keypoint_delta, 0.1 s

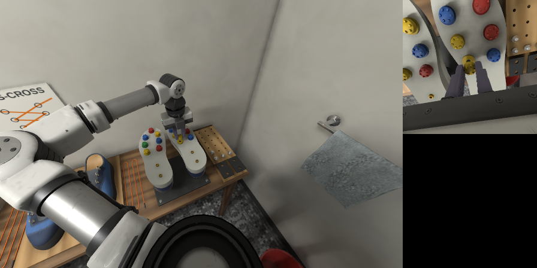R -91 444 423, 0 100 0, 91 0 42, 20. Base. Camera 640, 0 72 70, 100 0 0

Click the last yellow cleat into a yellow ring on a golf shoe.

R498505500518499508482500491 B500500500
